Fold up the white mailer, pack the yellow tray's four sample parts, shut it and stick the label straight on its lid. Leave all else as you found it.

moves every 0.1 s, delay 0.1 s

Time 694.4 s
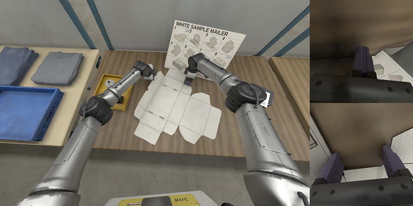C566 R562663369505600498469500405078e586594296 L497656375538583540501456590000e436608288 E496566

R499501497500494500500
R499501496500495500500
R499500496500495500500
R499500497500494501500
R499501497499494501500
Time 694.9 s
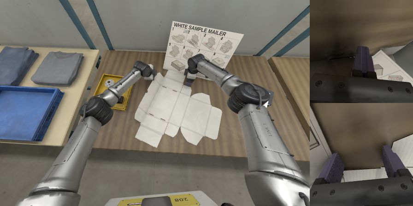C566 R561663368505600499478501402077e589594295 L497656375538583540501456590000e436608288 E496566

R499501497499494500500
R499501497500494500500
R499501497500494500500
R499501497500494500500
R499500497500494501500
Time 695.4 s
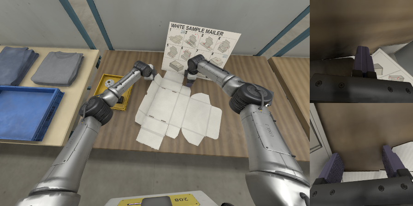C566 R561663367506600500488500401077e590594295 L497656375538583540501456590000e436608287 E496566

R499500496499494501500
R499501496499494500500
R499501497500494500500
R499501497500494500500
R499501497500494500500e503496500
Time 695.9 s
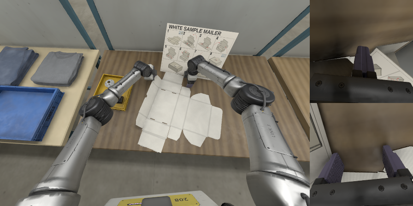C566 R560663365505600500499500400078e592594294 L497656375538583541501456590000e436608287 E496566

R499501497500495500500
R499500497500495500500
hold
R499501499
hold
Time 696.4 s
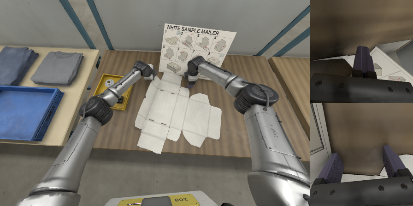C566 R560663364505600501507500400078e593593294 L497656375538583541501456590000e436608288 E496566

hold
hold
hold
hold
hold
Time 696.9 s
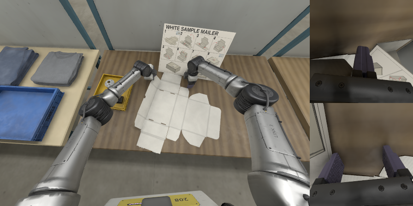C566 R560663364505600501507500400078e593593294 L497656375538583540501456590000e436608288 E496566

hold
hold
hold
hold
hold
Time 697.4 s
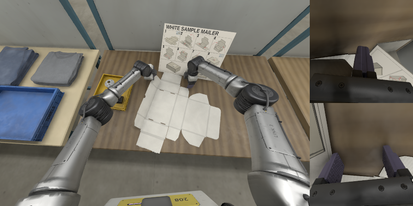C566 R560663364505600501508500400078e593593294 L497656375538583540501456590000e436608288 E496566

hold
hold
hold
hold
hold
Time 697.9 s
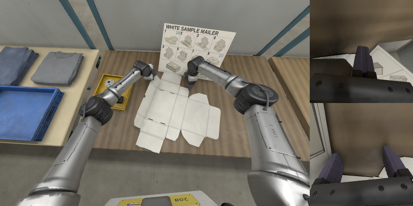C566 R560663364505600501508500400078e593593294 L497656375538583540501456590000e436608288 E496566

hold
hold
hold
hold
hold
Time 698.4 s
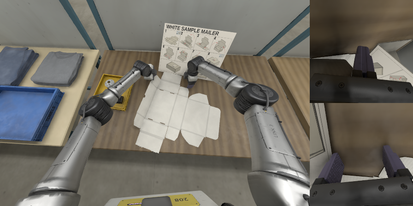C566 R560663364505600501508500400078e593593294 L497656375538583540501456590000e436608288 E496566

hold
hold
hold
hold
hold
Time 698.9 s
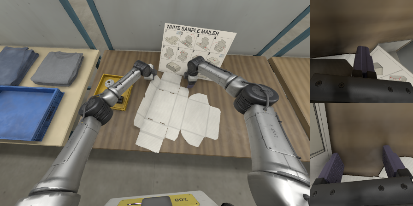C566 R560663364505600501508500400078e593593294 L497656375538583540501456590000e436608288 E496566

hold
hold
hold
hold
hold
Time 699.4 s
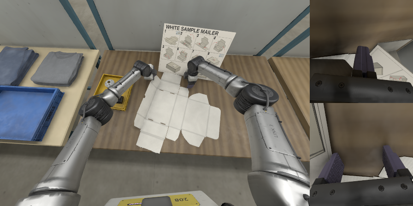C566 R560663364505600501508500400078e593593294 L497656375538583540501456590000e436608288 E496566

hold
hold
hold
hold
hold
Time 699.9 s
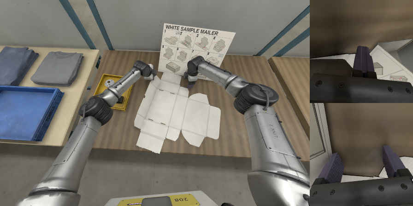C566 R560663364505600501508500400078e593593294 L497656375538583540501456590000e436608288 E496566

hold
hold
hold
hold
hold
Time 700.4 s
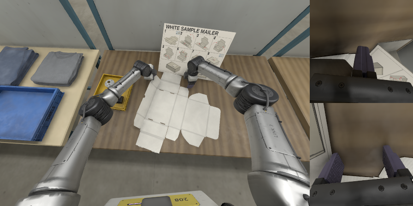C566 R560663364505600501508500400078e593593294 L497656375538583540501456590000e436608288 E496566

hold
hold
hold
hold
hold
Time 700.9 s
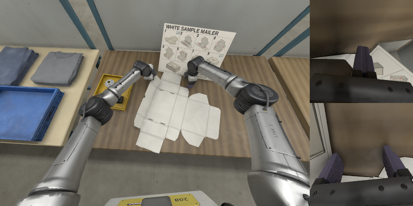C566 R560663364505600501508500400078e593593294 L497656375538583540501456590000e436608288 E496566

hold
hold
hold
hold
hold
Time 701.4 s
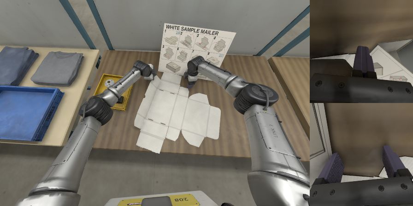C566 R560663364505600501508500400078e593593294 L497656375538583540501456590000e436608288 E496566

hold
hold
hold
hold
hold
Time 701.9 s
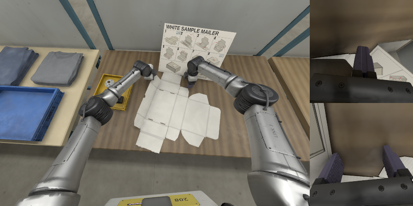C566 R560663364505600501508500400078e593593294 L497656375538583540501457590000e436608288 E496566

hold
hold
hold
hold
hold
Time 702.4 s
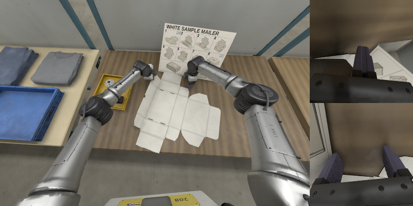C566 R560663364505600501507500400078e593593294 L497656375538583540501456590000e436608288 E496566

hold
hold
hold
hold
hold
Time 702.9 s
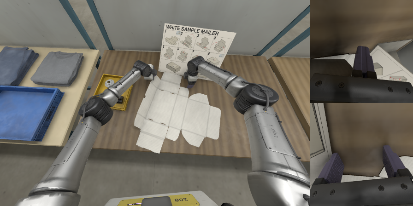C566 R560663364505600501507500400078e593593294 L497656375538583540501456590000e436608288 E496566

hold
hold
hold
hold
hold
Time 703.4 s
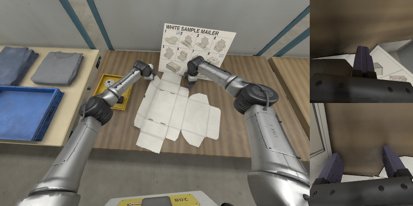C566 R560663364505600501508500400078e593593294 L497656375538583540501456590000e436608288 E496566

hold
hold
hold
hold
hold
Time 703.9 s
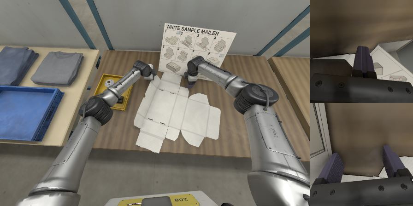C566 R560663364505600501508500400078e593593294 L497656375538583540501456590000e436608288 E496566

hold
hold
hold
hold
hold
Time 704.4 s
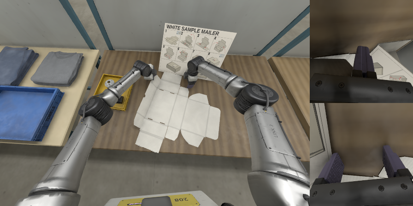C566 R560663364505600501508500400078e593593294 L497655375538583540501457590000e436608288 E496566

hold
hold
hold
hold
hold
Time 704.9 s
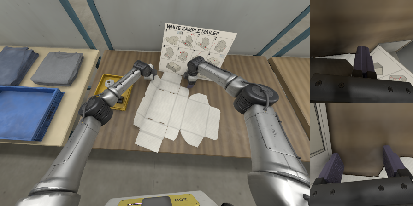C566 R560663364505600501508500400078e593593294 L497655375538583540501456590000e436608288 E496566

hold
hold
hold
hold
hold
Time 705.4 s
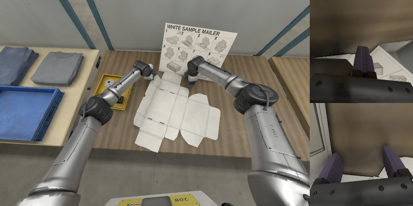C566 R560663364506600501508500400078e593593294 L497655375538584540501457590000e436607288 E496566

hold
L501502500501499500500
hold
hold
L501502500
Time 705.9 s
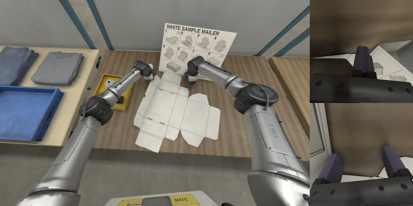C566 R560663364505600501508500400078e593593294 L497656374538584540501457590000e436608288 E496566

hold
hold
hold
hold
hold
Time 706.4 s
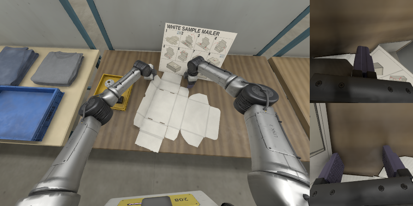C566 R560663364505600501508500400078e593593294 L497656375538584540501457590000e436607288 E496566

hold
hold
hold
hold
hold
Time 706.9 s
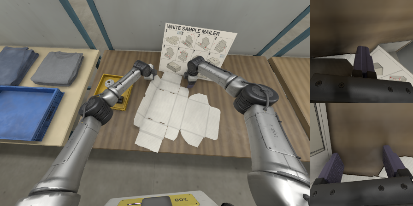C566 R560663364505600501508500400078e593593294 L497656375538584540501457590000e436608288 E496566

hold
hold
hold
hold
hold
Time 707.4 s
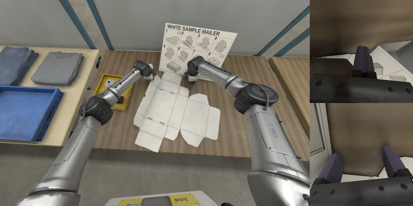C566 R560663364505600501508500400078e593593294 L497656375538584540501457590000e436608288 E496566

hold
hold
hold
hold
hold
